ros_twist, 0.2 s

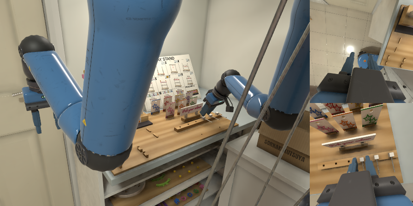R 497 -387 66, 50 -1 -86, 0 -100 1, 26. L 507 289 179, 12 2 -99, 0 -100 -2, 42. Base. Camera -127 353 483, 76 -53 -37, -57 -82 2

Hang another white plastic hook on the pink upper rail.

right_twist: {linear: {x: 0.010, y: 0.002, z: -0.044}, angular: {x: 0.00, y: 0.00, z: 0.00}}
right_gripper: {position: 0.025}
left_twist: {linear: {x: 0.000, y: 0.000, z: 0.000}, angular: {x: 0.00, y: 0.00, z: 0.00}}
left_gripper: {position: 0.042}
cmd_vel: {linear: {x: 0.000, y: 0.000}, angular: {z: 0.00}}
